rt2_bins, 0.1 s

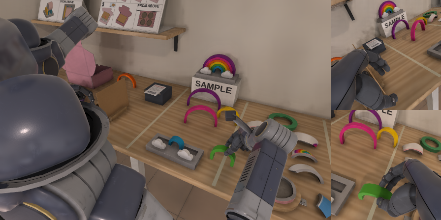R 548 -118 98, -19 38 -91, 89 45 0, 18, tips 15 29 124, 24 62 125, 5 62 124, -10 42 56, -22 42 51. L 201 340 152, 34 -30 -89, -94 -17 -30, 48, tips 15 -16 124, 24 -79 126, 7 -78 125, -10 -40 66, -21 -39 59. Base. Camera 101 -403 576, 46 70 -55, 83 -56 -1

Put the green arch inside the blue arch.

0 127 130 131 127 129 127 245 128 128 128 128 128 128 128 128 128 128 128 128 128 128 128 128 128 128 128 128 128 128 128 128 128 128 128 128 128 128 128 128 128 128 128 128 128 128 128 128
